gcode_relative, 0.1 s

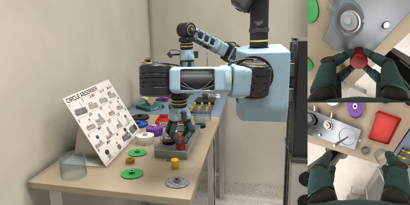R 362 -299 262, 1 0 -100, 34 -94 0, 112, tips 19 -66 131, 19 66 131, -19 66 131, -19 -66 131. L 335 19 72, 0 -1 -100, -81 -59 0, 15, tips 20 15 130, 19 -16 130, -19 -12 130, -19 13 130. Base. Camera 77 1169 506, 29 -93 -23, -96 -28 -5

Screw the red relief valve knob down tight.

T2 G91 G1 X0.0 Y0.0 Z0.0 A0.0 B0.0 C0.0 S0.2
